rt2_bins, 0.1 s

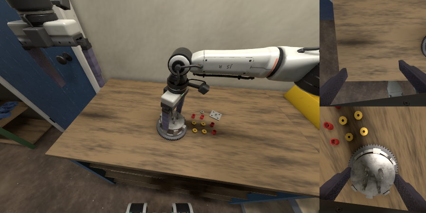R 450 -59 70, 0 0 -100, -82 57 0, 107. L 463 269 252, 0 0 -100, 0 -100 0, 128. Base. Head 0 46. Camera 151 0 456, 70 0 -72, 0 -100 0

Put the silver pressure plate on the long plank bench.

0 128 128 130 128 128 128 62 128 128 128 128 128 128 0 128 128 128 128 128
